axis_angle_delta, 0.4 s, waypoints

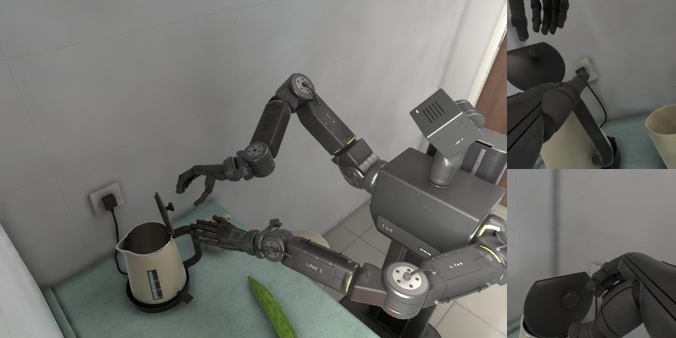R 568 -404 312, 72 -3 -69, 30 -88 35, 42, tips 13 12 105, 18 67 105, 3 67 105, -10 67 103, -23 69 92. L 516 -359 147, 9 -59 -80, -52 66 -54, 24, tips 46 -87 62, 22 -118 84, 4 -129 85, -15 -122 82, -34 -103 72. Camera 907 215 923, -53 -59 -61, -74 67 0

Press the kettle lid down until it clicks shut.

right gripper: 4.2; thumb: 0.0 0.0 0.0; index: 0.0 0.0 0.0; middle: 0.0 0.0 0.0; ring: 0.0 0.0 0.0; little: 0.0 0.0 0.0
left position: 0.0 -0.1 -0.2; rotation: 0.66 0.73 0.19 0.1; gripper: 2.4; thumb: 0.1 0.0 0.0; index: 0.0 -0.2 -0.3; middle: 0.0 0.0 0.0; ring: 0.0 0.0 0.0
